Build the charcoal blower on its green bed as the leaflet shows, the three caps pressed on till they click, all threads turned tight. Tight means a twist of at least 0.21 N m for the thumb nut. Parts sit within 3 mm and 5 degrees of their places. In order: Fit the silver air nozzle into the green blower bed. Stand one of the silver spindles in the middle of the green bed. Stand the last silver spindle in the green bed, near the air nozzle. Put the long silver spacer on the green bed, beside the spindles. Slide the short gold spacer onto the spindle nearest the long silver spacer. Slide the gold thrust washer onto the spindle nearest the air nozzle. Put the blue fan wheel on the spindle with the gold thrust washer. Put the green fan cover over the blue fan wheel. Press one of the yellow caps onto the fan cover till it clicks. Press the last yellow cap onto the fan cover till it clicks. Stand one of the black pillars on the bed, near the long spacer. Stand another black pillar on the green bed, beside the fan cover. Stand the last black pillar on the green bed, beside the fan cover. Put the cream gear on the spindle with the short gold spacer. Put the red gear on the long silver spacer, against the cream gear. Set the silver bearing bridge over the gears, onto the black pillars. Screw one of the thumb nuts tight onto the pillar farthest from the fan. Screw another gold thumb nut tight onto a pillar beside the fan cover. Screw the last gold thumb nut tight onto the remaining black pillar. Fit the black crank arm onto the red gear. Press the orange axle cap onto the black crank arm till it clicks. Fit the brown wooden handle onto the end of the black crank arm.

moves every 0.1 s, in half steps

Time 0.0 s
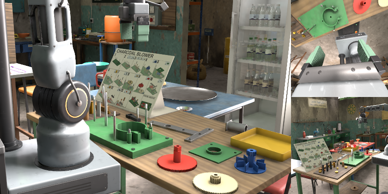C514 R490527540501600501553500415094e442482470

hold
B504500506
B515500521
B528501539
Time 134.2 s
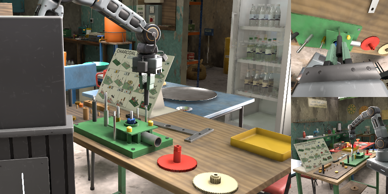C514 R500574570501600499590499457017e433487533

R500524500
R500526500
R500516500
hold
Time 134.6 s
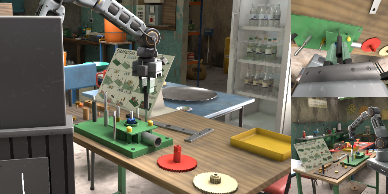C514 R500577570501600500590499457016e434487534

R500510500
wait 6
R500502500
R500496500
R499492502
R497492501
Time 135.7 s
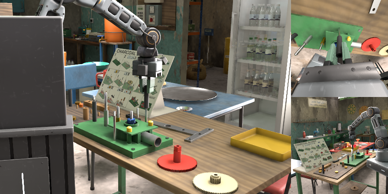C514 R500577570501600499590499457016e434487534

R498500499
R500506500
R500510500
R500510500
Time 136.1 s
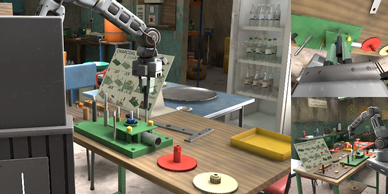C514 R500577570501600499590499457016e434487534

R500508500
hold
hold
hold
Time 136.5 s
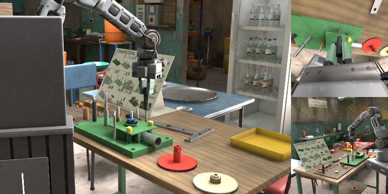C514 R500578570501600499590499457016e434488534

R500524500
R500548500
R502562501
R500566500
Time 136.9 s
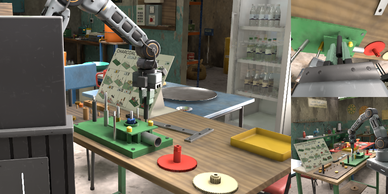C514 R500589570500600499590499457016e438490537

R500560500
R500550500
R500534500
R500518500
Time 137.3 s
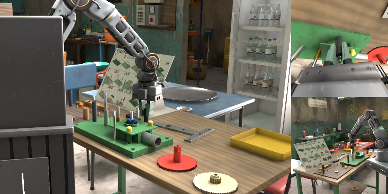C514 R500599570501600499590499457016e444493539

R500508500
hold
hold
hold
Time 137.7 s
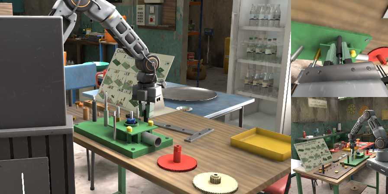C514 R500600570501600499590499457016e444493540

hold
R500500500500500500510
hold
hold
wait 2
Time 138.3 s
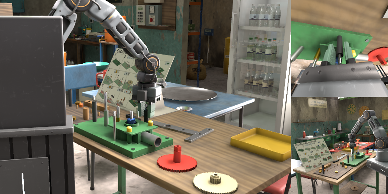C514 R500600570501600499590499457026e444493540

hold
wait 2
R500480500
R500458500
R497438501
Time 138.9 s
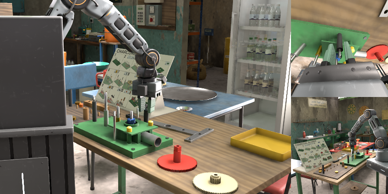C514 R500593570501600499590499457026e442492538

R492428509500500500512
R467438533
R442458560
R427478574
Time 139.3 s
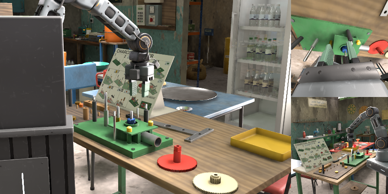C514 R491581580501600499590499457038e433488537

R425492577
R424500579
R424504579
R424504579
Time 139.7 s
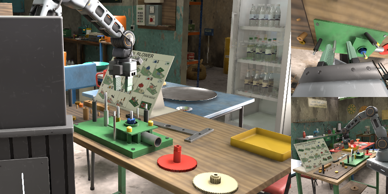C514 R474581597501600499590499457038e427487541

R424504579
R424504579
R424506579
R424504579
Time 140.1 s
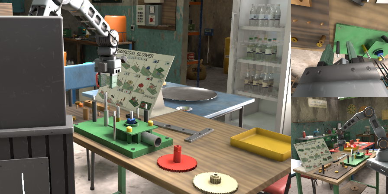C514 R457582614501600499590499457038e424489548

R424504579
R424504579
R426506580
R425506582
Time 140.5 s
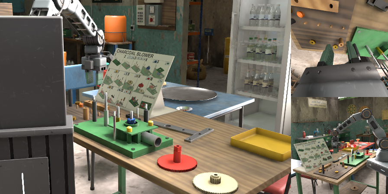C514 R440583632501600499590499457038e420492558

R423504581
R424504579
R424504579
R425506582
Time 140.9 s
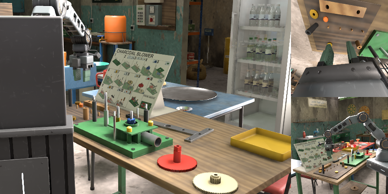C514 R423583649501600499590499457038e415500569

R426508580
R428514577
R434522568
R458528544
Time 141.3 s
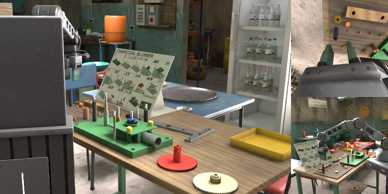C514 R407587665500600499590499457038e408512582

R482528519
R495518507
R501510503
hold
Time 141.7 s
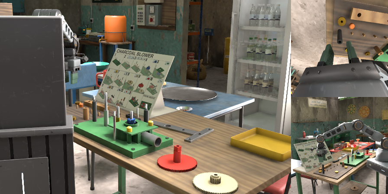C514 R406590666500600500590500457038e407516585

hold
hold
R500518500
R501538498
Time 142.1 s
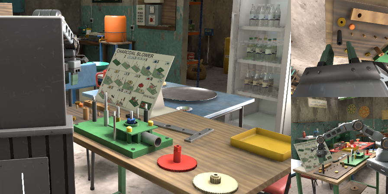C514 R406593666500600500590500457038e407516585

R501550498
R500552500
R500542500
R500526500
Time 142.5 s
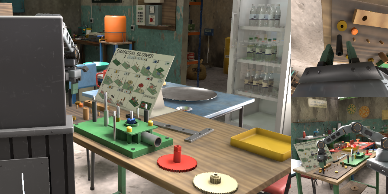C514 R406603666500600500590500457038e408520587

hold
R500502500
R500500500500500500495
hold
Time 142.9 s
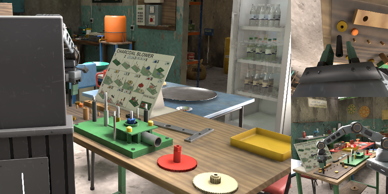C514 R406604666500600500590500457038e408520587

hold
R500500500500500500495
hold
R500500500500500500495
